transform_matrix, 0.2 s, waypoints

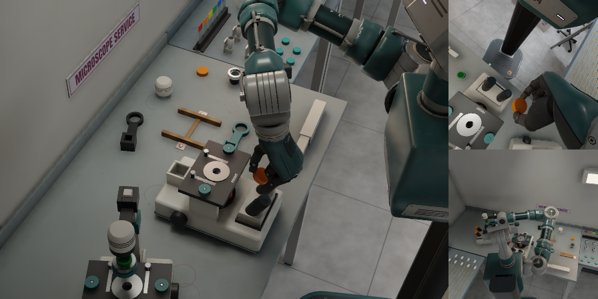R 340 39 237, 42 -11 -90, -88 19 -43, 16, tips 15 25 124, 15 67 125, 6 46 62, -10 42 56, -22 42 51. Base. Camera 385 862 1186, 3 -68 -73, -99 -9 5
matrix: -0.223 -0.881 0.418 0.340 -0.975 0.194 -0.110 0.039 0.015 -0.432 -0.902 0.237; gripper: 0.016; thumb: 0.015 0.025 0.124; index: 0.015 0.067 0.125; middle: 0.006 0.046 0.062; ring: -0.010 0.042 0.056; little: -0.022 0.042 0.051
base: 0.000 0.000 0.000

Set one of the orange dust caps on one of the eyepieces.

matrix: 0.015 -0.907 0.422 0.317 -0.989 -0.076 -0.128 0.031 0.148 -0.415 -0.898 0.212; gripper: 0.001; thumb: 0.017 0.041 0.120; index: 0.018 0.053 0.121; middle: 0.006 0.045 0.063; ring: -0.011 0.042 0.056
